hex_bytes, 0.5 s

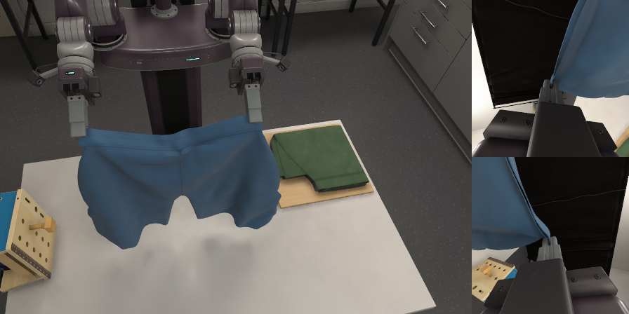R -285 599 494, 15 41 -90, 8 -91 -40, 4. L 71 604 554, 12 41 -90, -6 91 41, 4. Base. Camera 1139, 4 80 60, 100 -5 0

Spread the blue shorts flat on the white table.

801803819800800800F268027FD820800800800EF1800800800
